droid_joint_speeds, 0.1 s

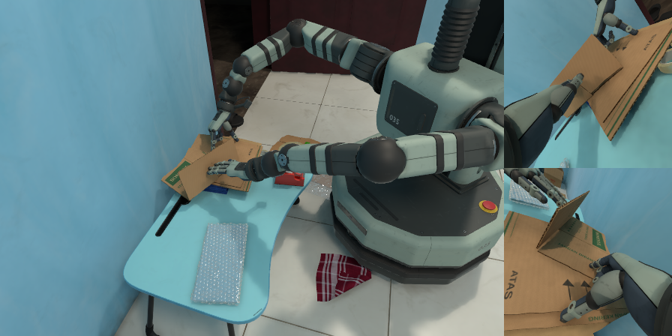R joints 115 81 49 91 34 -17 -73, 489 -414 302, -4 34 -94, 99 11 0, 61, tips 13 -11 103, 13 89 104, 5 37 62, -8 34 55. L joints 98 -8 59 71 15 8 -60, 536 -213 310, 14 -23 -96, -55 79 -26, 24, tips 47 -87 62, 23 -120 82, 3 -128 87, -15 -121 82. Torso joints 138. Camera 792 512 1065, -29 -68 -67, -89 45 -7

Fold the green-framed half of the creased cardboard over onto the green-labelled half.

[0.00, 0.00, 0.00, 0.00, 0.00, 0.00, 0.00, 0.27, 0.000, 0.000, 0.000, 0.000, 0.000, 0.000, 0.000, 0.000, 0.000, 0.000, 0.000, 0.000, -0.24, -0.23, -0.11, -0.40, -0.10, -0.07, -0.06, 0.70, 0.000, 0.000, 0.000, 0.000, 0.000, 0.000, 0.000, 0.000, 0.000, 0.000, 0.000, 0.000, 0.000]
